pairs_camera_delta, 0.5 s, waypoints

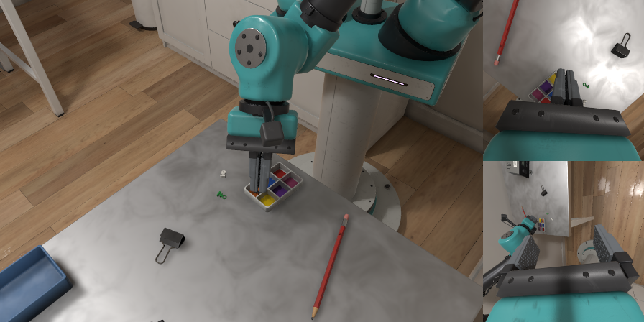R -207 -308 623, 5 98 18, -71 -9 70, 94. L 27 28 619, -4 96 29, -99 -8 12, 2. Camera 546, -4 -67 -74

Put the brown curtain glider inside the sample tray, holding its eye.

R: position x=+0 y=+0 z=+0 | L: position x=+11 y=+11 z=+4 rotation rx=-0.2 ry=-2.6 rz=-3.4 grip=+2
